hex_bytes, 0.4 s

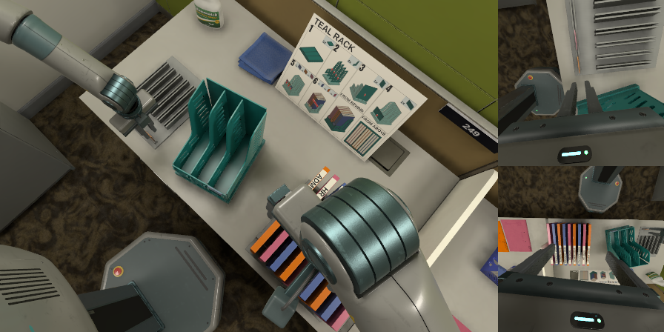R 84 531 20, 0 100 0, -63 0 77, 128. L -318 1006 393, 1 100 0, 65 0 76, 20. Camera 1139, 0 96 27, 100 0 0

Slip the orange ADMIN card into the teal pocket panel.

7FE80480080080080000094E7FD9FE80D7FA84CD89
